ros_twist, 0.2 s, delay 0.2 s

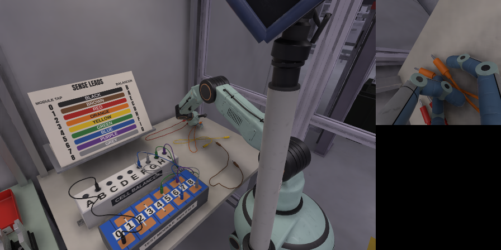R 619 -291 19, 13 -76 -64, -9 64 -77, 32, tips 0 28 103, 22 10 145, -18 9 142. Base. Camera -166 573 742, 61 -58 -54, -68 -73 3

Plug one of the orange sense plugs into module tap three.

twist: {linear: {x: 0.000, y: 0.000, z: 0.000}, angular: {x: 0.00, y: 0.00, z: 0.00}}
gripper: {position: 0.057}
thumb: {thumb_x: 0.000, thumb_y: 0.000, thumb_z: 0.000}
index: {index_x: 0.014, index_y: 0.036, index_z: 0.003}
middle: {middle_x: -0.037, middle_y: 0.036, middle_z: 0.013}
cmd_vel: {linear: {x: 0.000, y: 0.000}, angular: {z: 0.00}}
